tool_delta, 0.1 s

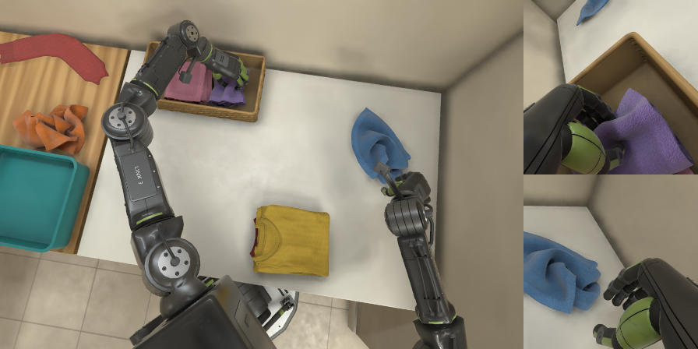R 346 756 115, -8 99 14, 87 0 50, 32, tips 15 23 125, 21 71 125, 4 71 125, -13 71 122, -28 73 109. L -105 861 461, -1 100 0, -99 -1 16, 29, tips 17 -33 121, 20 -71 124, 4 -81 124, -12 -81 121, -27 -83 110. Base. Camera 897, 0 98 19, 100 0 0

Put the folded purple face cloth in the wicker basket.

R500500500500500500501t500500500m500500500r500499500l500500500 L500498501500500500471t502479491i500518496m500515498r500511500l500511500 B500500500
